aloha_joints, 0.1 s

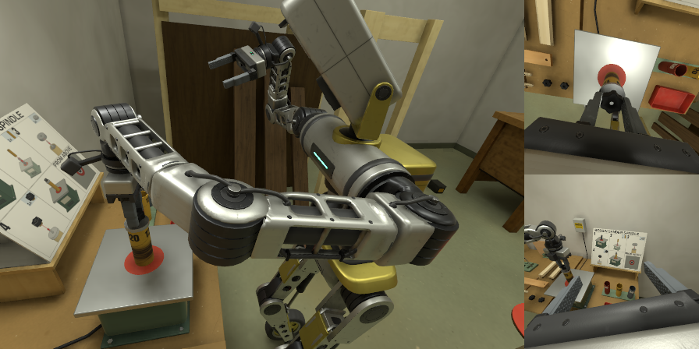R joints 5 74 67 140 -84 90 18, 312 -324 545, 92 20 -34, 28 -93 23, 110. L joints 98 4 -87 61 -85 97 55, 515 -9 306, 0 0 -100, -4 -100 0, 36. Torso joints 424. Base. Camera 375 458 695, -23 -82 -52, -97 21 10
[1.705, 0.064, -1.519, 1.061, -1.481, 1.691, 0.965, 0.33, 0.090, 1.298, 1.170, 2.440, -1.461, 1.565, 0.308, 1.00, 0.424, 0.000, 0.000, 0.000]

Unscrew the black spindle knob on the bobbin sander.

[1.714, 0.065, -1.527, 1.060, -1.469, 1.687, 1.436, 0.23, 0.090, 1.297, 1.171, 2.441, -1.461, 1.566, 0.309, 1.00, 0.424, 0.000, 0.000, 0.000]
